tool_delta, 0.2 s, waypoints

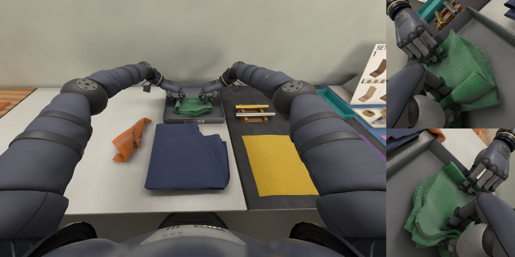R 74 470 562, -15 99 6, -99 -15 -4, 4, tips 14 39 124, 22 57 126, 3 59 126, -13 54 123, -27 54 109. L -87 469 564, 15 99 6, -99 15 -1, 3, tips 17 -42 123, 20 -61 126, 3 -60 125, -13 -55 122, -27 -57 109. Base. Head 0 52. Camera 504, 0 78 62, 100 0 0

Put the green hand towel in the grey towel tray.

R499496503501500501501t501496500i499502499m501500500r500506499l499507500 L500503503499500500497t500491496i501509497m501503499r500497500l500497500 B500500500
